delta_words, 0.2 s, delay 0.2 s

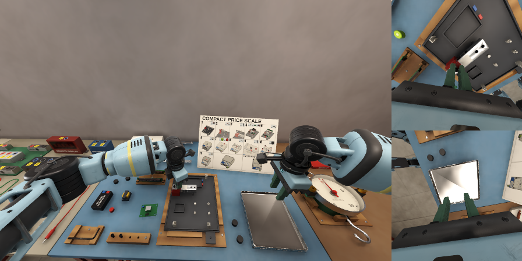R 276 416 262, -1 100 0, 2 0 100, 33. L -77 521 360, 0 100 0, 52 0 -85, 9. Base. Camera 601, 0 55 84, 100 0 0

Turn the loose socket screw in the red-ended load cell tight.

R right 0 close 1 L near 3 cw 37 close 3 B500500500
